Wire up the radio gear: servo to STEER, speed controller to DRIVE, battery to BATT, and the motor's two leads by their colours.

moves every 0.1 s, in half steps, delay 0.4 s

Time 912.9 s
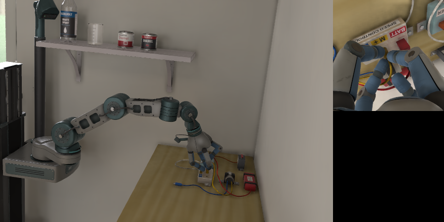C515 R556655624542590513586456525023t500478658i509500657m500521624r489500657e459599626

Ri496500500
R503546506i492500499r505500499
hold
hold
R504538504
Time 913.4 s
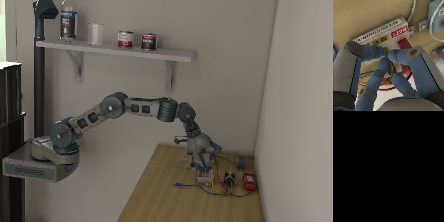C515 R556655623545589513585453525023t500478658i512500658m500521624r492500658e458598625

R504528504
R504518504
R504508504
R504504502
R504500502i499500497r498500499
R504500502i501500498r494500500
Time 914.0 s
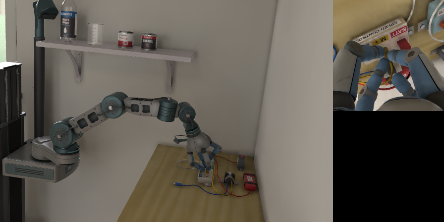C515 R556655623544589513585454525023t500478658i511500659m500521624r490500659e458599626

Ri502500498r492500500
Ri499500498r494500499
Ri498500499r503500498
Ri498500500r506500498
Rr507500499
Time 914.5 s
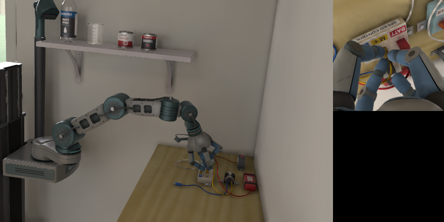C515 R556654624542590513586456525023t500478658i511500658m500521624r487500659e460599626

Rt500496500i509500500r496500500
Ri508500500r493500500
Ri508500500r492500500
Rr497500500
Ri501500500
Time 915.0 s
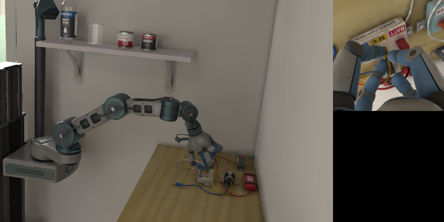C515 R557654624542590513586456525024t500478658i511500657m500521624r488500658e460599626

Ri499500500r501500500
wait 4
R492492497
R481482492498502500500
R466470483499510506500
R455464476499516512500
R450468467500524518500
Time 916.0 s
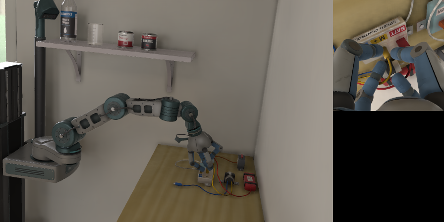C515 R556654623542590513586456525027t500474658i518500657m500521624r482500658e459599626

R448474459500528520500
R449482457500530522500
R449490453500530522500
R451502451500530522500e503506488
R453514450500528522500e502514482
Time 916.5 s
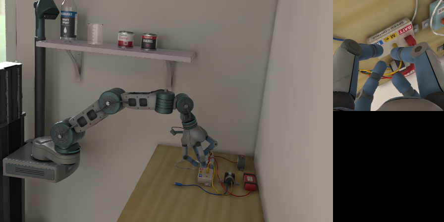C515 R546646617535593507593464513027t500474658i518500657m500521624r482500658e454593625

R457528452500530522500e502526476
R464536459500528520500e505540471
R477536474500522516500e510546479
R491530487499514510500e509544489
R498516498499506506500e510526495
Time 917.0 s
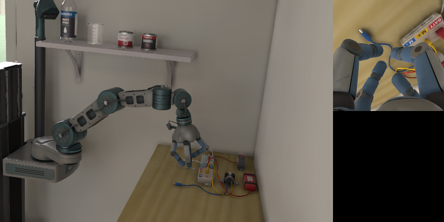C515 R533647604517598500598483487027t500474658i518500657m500521624r482500658e454595621

Re506512497
hold
R500500500500500500500
hold
Rt500495500
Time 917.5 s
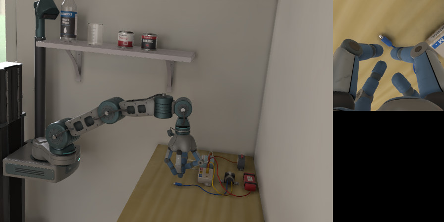C515 R528653599507600498596493473027t500474658i518500657m500521624r482500658e456603618

hold
hold
Rt500499500
hold
hold
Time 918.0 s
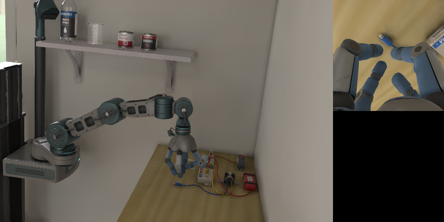C515 R528654599507600498596493473030t500471658i518500657m500521624r482500658e456603618

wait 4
R501518506
R501538512500498500500
R501542512
R501532510502498500500
R501524506
R500520500
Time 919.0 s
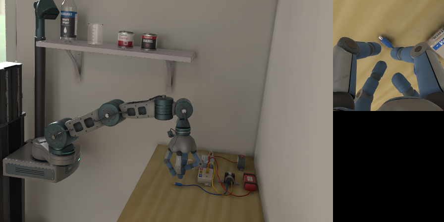C515 R528657600506600497596493473032t500469658i518500657m500521624r482500658e456607617

R500516500
R500510500
R500506500
R500504500
R500504500
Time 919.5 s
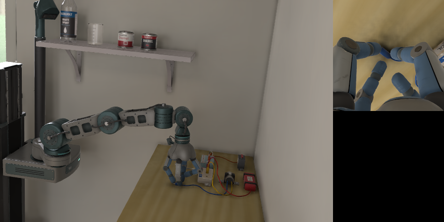C515 R529664601506600498596493474032t500469658i518500657m500521624r482500658e456612615

Rt500500499
hold
hold
Rt500500501i495500500r504500500
Rt500500502
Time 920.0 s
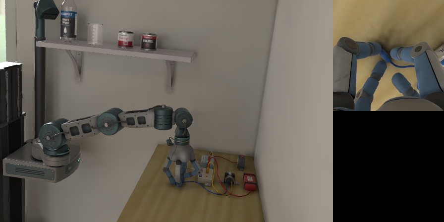C515 R528665601506600498596493474032t500470657i518500657m500521624r482500658e456613615

Rt500500502
Rt500500502
Ri499500500r502500500
Rt500499500i498500500r503500499
Rt500499499i497500500r504500499
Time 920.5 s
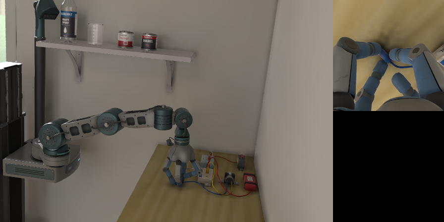C515 R528665601506600498596493474032t500470658i515500657m500521624r485500658e456613615

Rt500499497i496500500r504500498
Rt500499497i496500499r504500498
Rt500499498
Rt500499500i496500497r504500497
Rt500500502i496500496
hold
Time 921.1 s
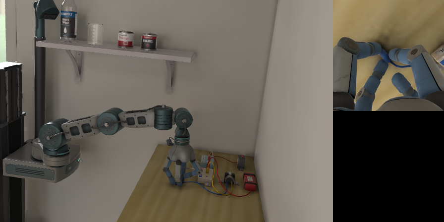C515 R528665601506600498596493474032t500469656i514500659m500521624r486500658e456613615

hold
Rt500501501i498500500r502500501
Ri492500499r508500499
Rt500501501i492500499r508500499
Ri492500499r508500499
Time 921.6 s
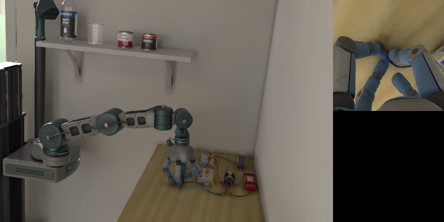C515 R528665601506600498596493474032t500469657i514500657m500521624r487500657e455613615

Ri492500499r509500499
Ri489500497r511500496
Rt500500499i485500494r514500493
hold
hold
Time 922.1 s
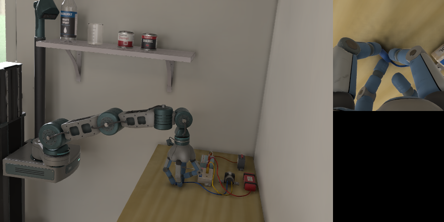C515 R528664601507600498596493474032t500470658i514500660m500521624r487500660e456612615

Ri499500498r501500498
Ri501500498r499500498
Ri502500499r499500498
Rt500500501i498500497r502500497
Ri493500495r507500495
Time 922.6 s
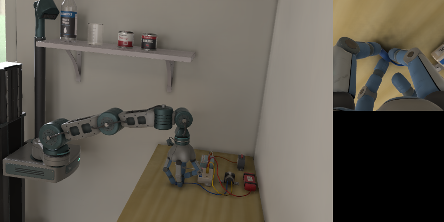C515 R529664601507600498596493474032t500469657i513500661m500521624r488500660e456612615

Ri488500493r511500495
hold
R502496500500498496500t500500499i492500499r507500500
R504482500497494490500t500499499r508500499
R506468499496488482500i492500499r508500499
